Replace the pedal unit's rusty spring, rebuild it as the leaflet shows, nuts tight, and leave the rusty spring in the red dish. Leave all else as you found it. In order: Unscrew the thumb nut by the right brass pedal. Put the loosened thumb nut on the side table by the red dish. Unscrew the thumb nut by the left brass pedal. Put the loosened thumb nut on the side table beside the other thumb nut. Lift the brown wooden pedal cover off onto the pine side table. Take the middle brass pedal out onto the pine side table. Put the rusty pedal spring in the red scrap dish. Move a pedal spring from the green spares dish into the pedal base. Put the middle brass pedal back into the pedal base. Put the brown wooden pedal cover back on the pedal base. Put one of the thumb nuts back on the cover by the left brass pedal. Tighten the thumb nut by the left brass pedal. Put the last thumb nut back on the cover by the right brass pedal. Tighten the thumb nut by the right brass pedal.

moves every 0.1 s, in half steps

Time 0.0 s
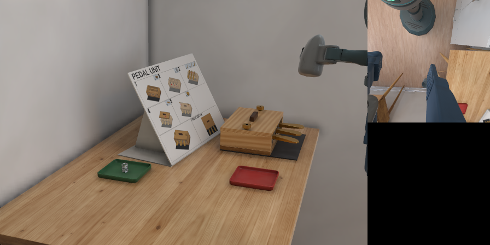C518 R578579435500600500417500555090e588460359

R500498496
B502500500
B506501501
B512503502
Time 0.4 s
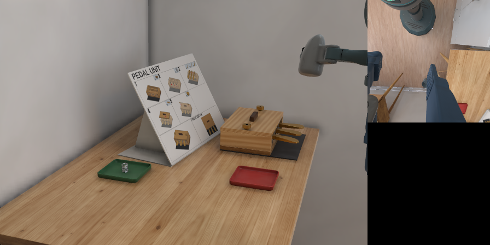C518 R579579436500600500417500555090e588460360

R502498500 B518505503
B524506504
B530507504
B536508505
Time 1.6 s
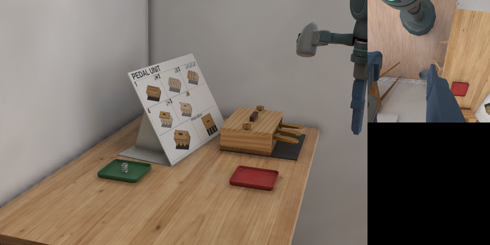C518 R591579492500600500413500550090e605460413

B571516511
B572517511
B573517511
B574518511
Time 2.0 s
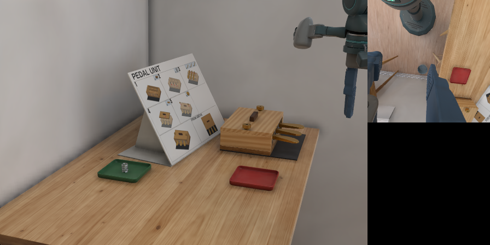C518 R596579521500600500412500547090e612460442

B574518511
B573518511
B572517511
B571517511
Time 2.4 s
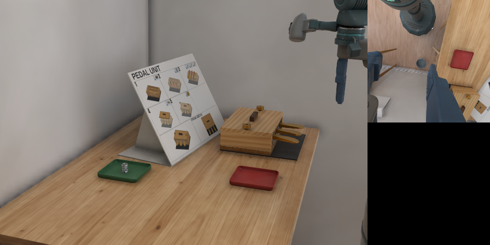C518 R600579551500600500410500544090e619460473

B570516511
B567515510
B564515509
B560514509
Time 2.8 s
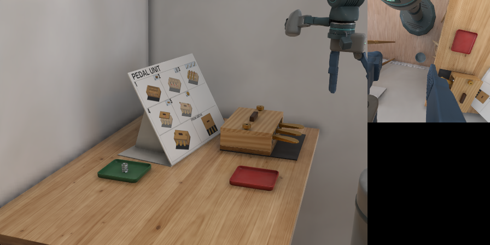C518 R604579579500600500409500542090e625460501

B557513509
B553512508
B548512507
B543511507
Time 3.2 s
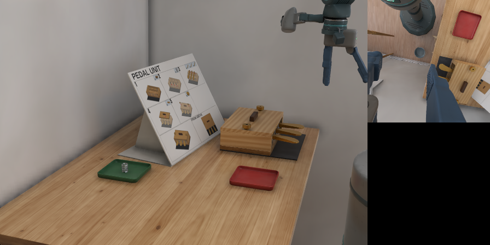C518 R605579598500600500408500540090e628460524

B538509506
B532507505
B526506504
B520505503
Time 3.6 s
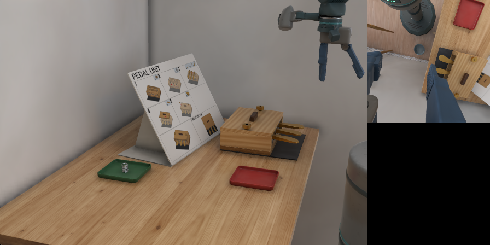C518 R606579612500600500408500538090e630460538

B515503502
B509502501
hold
hold
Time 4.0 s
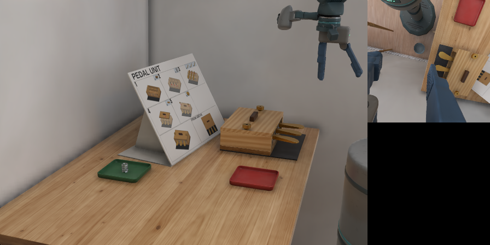C518 R606579615500600500408500538090e631460542

hold
hold
hold
hold
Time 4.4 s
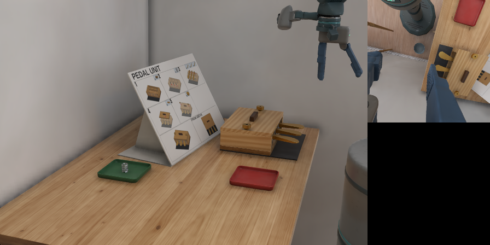C518 R606579615500600500408500538090e631460543

hold
R491504511500496500460
R479512528500494500460
R465522553500490500460
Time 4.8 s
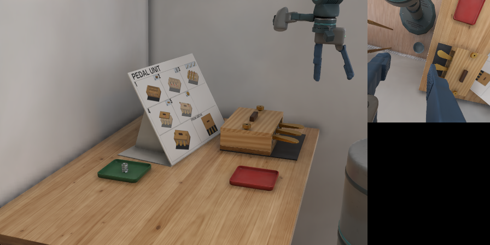C518 R604581618500600500407500536078e629461546

R456530568502484500460
R447534580502482500480
R445536584502482502500
R444536586502482502500
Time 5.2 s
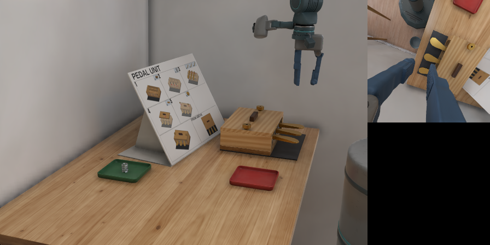C518 R592589637500600499403500523033e622470563

R444536586502480502500
R444536586502480502500
R442536585504482502500
R442536585504482500500
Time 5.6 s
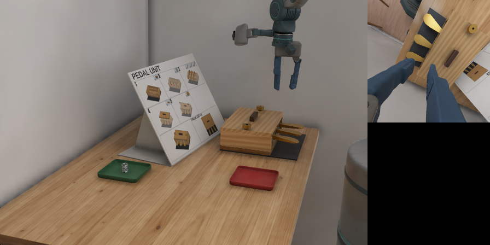C518 R580597656500600500400500509033e613483579

R445536584504482500500
R447534582502482502500
R451530574502484502500
R463522555504488502500
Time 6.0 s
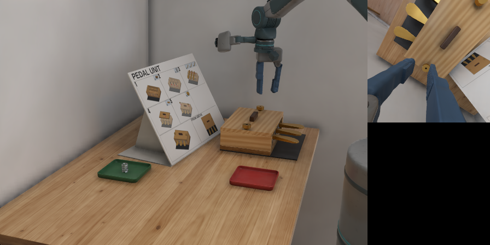C518 R569605673500600500400500497033e606502592

R477514534504492502500
R491502515
R498498504
hold
hold
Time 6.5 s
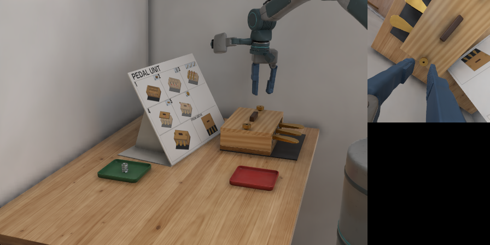C518 R567606676499600501400499495033e604507595

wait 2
R502494496
R502492496500498500500
hold
R500496496500500500500
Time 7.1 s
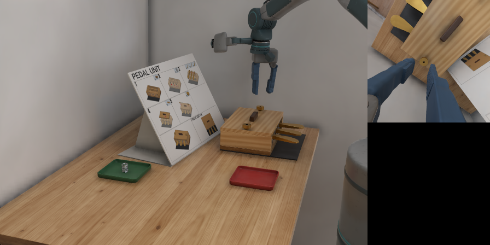C518 R567606676499600501400499494033e604507594

R500498496
R500500496
R502510498
R502524498
R502542498
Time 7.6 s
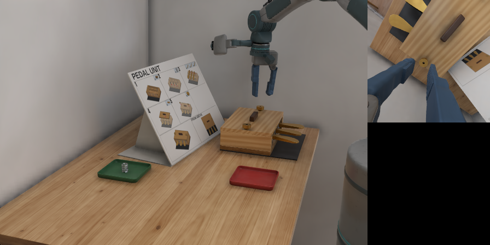C518 R567609676499600501400500494033e604508595

R500552498
R500552498500500498500
R500542498
R504524498
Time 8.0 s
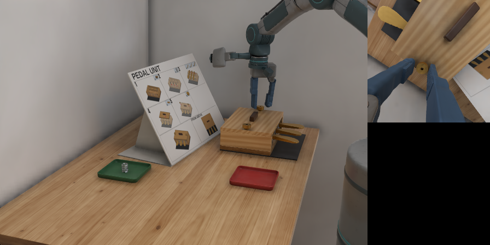C518 R566620676500600500400500494033e602514598

R506506497
R506498497
hold
hold
R500496498500500500481
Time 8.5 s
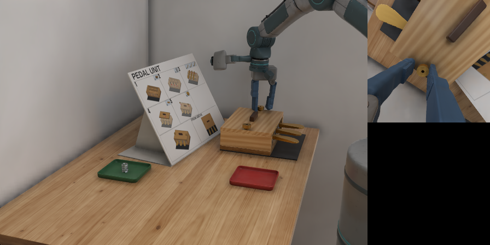C518 R567621676500600501400500494033e602514598

hold
hold
hold
hold
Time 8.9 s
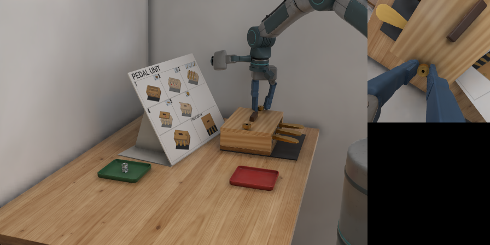C518 R567621676500600500400500494024e603514598

hold
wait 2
R501496494500474500500
R503496490500442500500
R503496488500412500500
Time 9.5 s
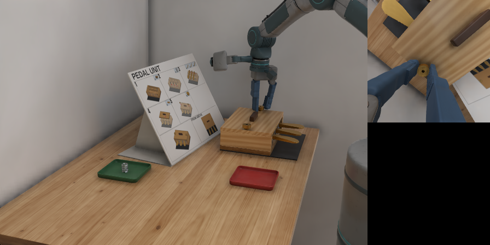C518 R567621676500600500402500481024e603514598

R505496486500392500500
R509496487500382500500
R511496489500380498500
R513496491500380498500
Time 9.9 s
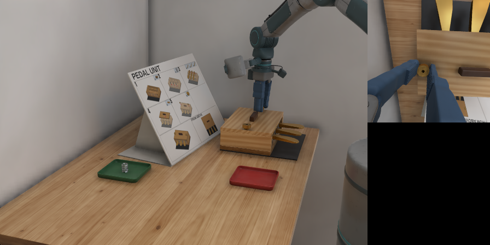C518 R569621674499600501454500411024e604511597

R513496493500380498500
R512496495500380498500
R512496499500380498500
R512496501502380498500
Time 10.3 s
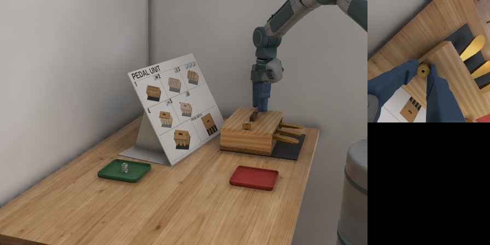C518 R571621674499600500530500405024e605510597

R512496503502380498500
R510496505502378498500
R507496507502382498500
R504496504502402500500
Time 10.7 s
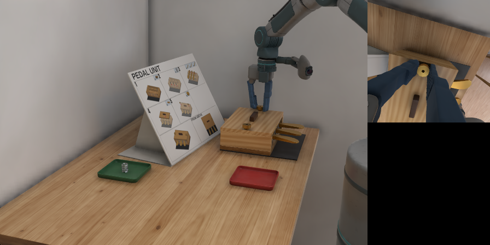C518 R573621676500600500593500463024e606512598

R502496502502426500512
R502496500502460500500
R502496496502486500500
hold
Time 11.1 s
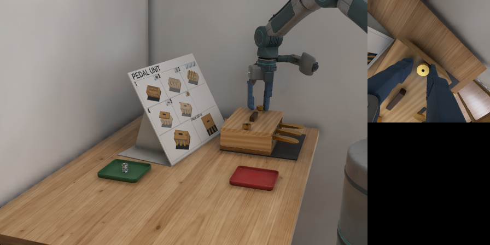C518 R574620676500600500600500508036e606512598

hold
R504496496500508500500
R508492495500522500500
R507492491500560500500
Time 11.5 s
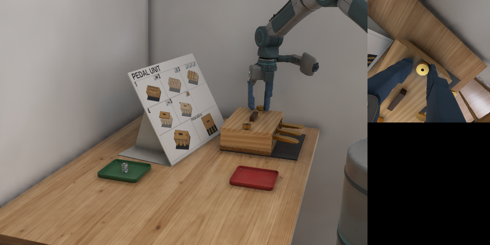C518 R574620676500600500600500501036e606512598

R501494486502596500500
R496496482500614500500
R492496481500616500500
R489498485500616500500
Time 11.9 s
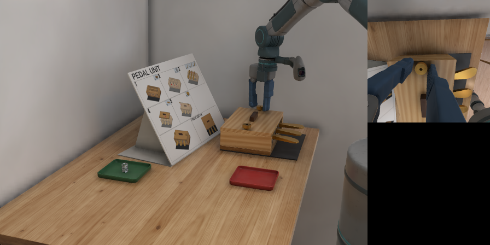C518 R574620674500600501579500439036e606509596

R487498489500616502500
R485496493500616502500
R484496495500616502500
R484496499500616502500
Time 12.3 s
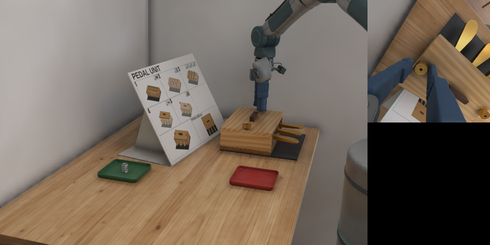C518 R570620672501600501495501400036e604509596

R486498503500616502500
R488498505500616502500
R489498507502616502500
R491496511502616502500
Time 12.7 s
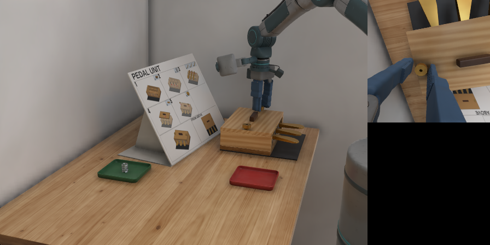C518 R568620673500600500428500431036e602512597

R493496511502608500500
R501500508500576500500
R506502503502538502486
R508500501502512502500
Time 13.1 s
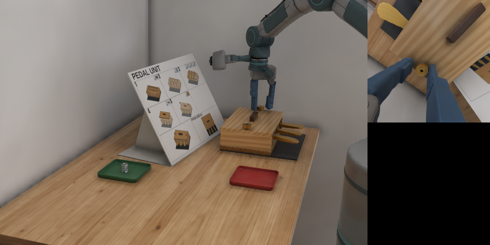C518 R567620676500600500401500490036e602515598

R504496498502502500500
hold
R500496496500494500500
R501496494500472500496
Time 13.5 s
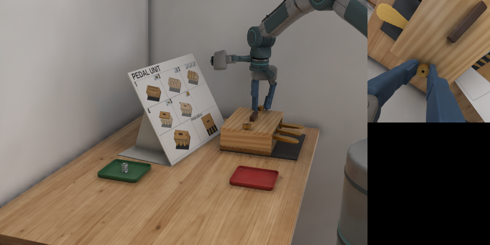C518 R567621676500600500400500491025e603514598

R503496492500446500496
R505496488502414500500
R507496487500392500500
R509496487500382498500
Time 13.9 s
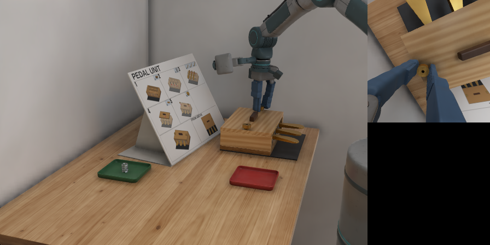C518 R568621674499600501421500438024e603512597

R511496489498380498500
R511496491498380498500
R513496493500380498500
R512496497500380498500
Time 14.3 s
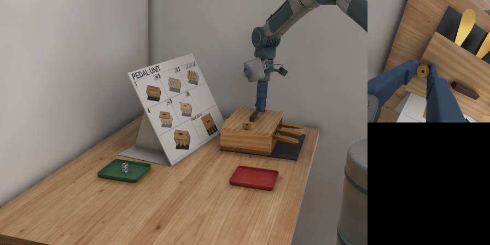C518 R571621673499600501498501400024e605510597

R512496499500382498500
R512496501500382496500
R510496503500380496500
R508496505502380498500
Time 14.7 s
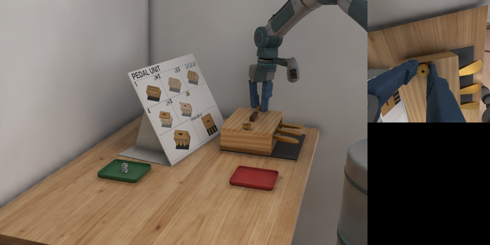C518 R573621675499600500576500435024e606511597

R506496505502384498500
R504496504502402498500
R502496502500426498512
R502496498500458498500
